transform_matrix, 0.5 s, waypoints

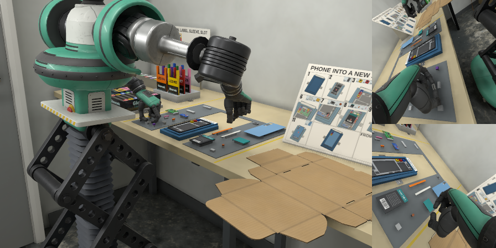R 389 -231 95, 1 0 -100, 90 43 1, 2, tips 17 34 107, 18 60 108, 6 43 75, -10 40 66, -21 39 60. L 329 184 2, 0 0 -100, -36 93 0, 8, tips 18 -30 107, 18 -63 108, 6 -44 68, -10 -40 61, -21 -40 55. Base. Camera -534 -1125 522, 59 74 -32, 78 -63 -1
right matrix: -0.434 0.901 0.014 0.389 0.901 0.434 0.003 -0.231 -0.003 0.014 -1.000 0.095; gripper: 0.002; thumb: 0.017 0.034 0.107; index: 0.018 0.060 0.108; middle: 0.006 0.043 0.075; ring: -0.010 0.040 0.066; little: -0.021 0.039 0.060
left matrix: -0.932 -0.363 0.005 0.329 -0.363 0.932 0.000 0.184 -0.005 -0.002 -1.000 0.002; gripper: 0.008; thumb: 0.018 -0.030 0.107; index: 0.018 -0.063 0.108; middle: 0.006 -0.044 0.068; ring: -0.010 -0.040 0.061; little: -0.021 -0.040 0.055
base: 0.000 0.000 0.000

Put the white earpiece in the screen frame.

right gripper: 0.003; thumb: 0.017 0.033 0.107; index: 0.018 0.059 0.108; middle: 0.006 0.044 0.074; ring: -0.009 0.040 0.066
left matrix: -0.955 -0.298 0.004 0.355 -0.298 0.955 0.000 0.150 -0.004 -0.001 -1.000 0.030; gripper: 0.000; thumb: 0.018 -0.034 0.104; index: 0.018 -0.058 0.106; middle: 0.006 -0.044 0.064; ring: -0.010 -0.041 0.058; little: -0.021 -0.040 0.053
